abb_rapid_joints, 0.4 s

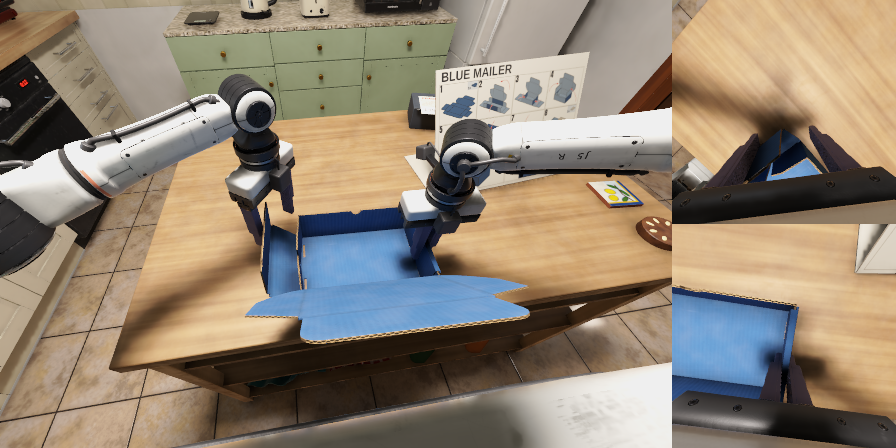R joints 96 51 -112 112 -94 73 63, 417 -233 885, 0 -1 -100, -3 -100 1, 9. L joints 77 16 -79 78 76 -96 -64, 509 64 921, 0 3 -100, 83 -56 -2, 91. Torso joints 397. Base. Head -9 52. Camera 143 -11 1360, 62 -9 -78, -15 -99 0
T_ROB_R: MoveAbsJ [95.6,51.0,-111.8,111.8,-93.7,72.8,62.7], vmax, fine, tool0;
T_ROB_R: g_MoveTo 8.8;
T_ROB_L: MoveAbsJ [77.5,15.8,-79.0,78.1,75.9,-96.4,-63.5], vmax, fine, tool0;
T_ROB_L: g_MoveTo 90.9;
Set_torso [397.0];
Set_base [0.0,0.0,0.0];
Set_head [-8.7,51.5];

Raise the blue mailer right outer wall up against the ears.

T_ROB_R: MoveAbsJ [95.4,50.3,-111.7,111.8,-93.5,72.6,62.7], vmax, fine, tool0;
T_ROB_R: g_MoveTo 0.0;
T_ROB_L: MoveAbsJ [78.1,10.9,-78.8,75.0,76.3,-95.3,-68.0], vmax, fine, tool0;
T_ROB_L: g_MoveTo 89.9;
Set_base [0.1,0.1,0.0];
